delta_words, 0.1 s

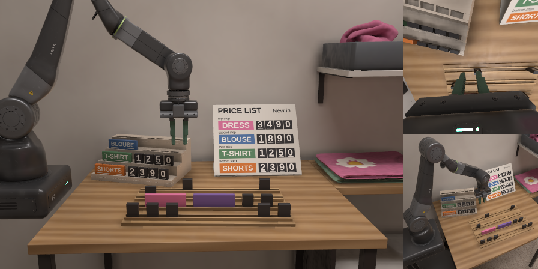R -71 267 1196, -1 100 1, 100 1 3, 24. Base. Camera 1225, 0 20 98, 100 1 0

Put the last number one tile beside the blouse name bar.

R right 40 down 6 near 36 cw 14 B500500500
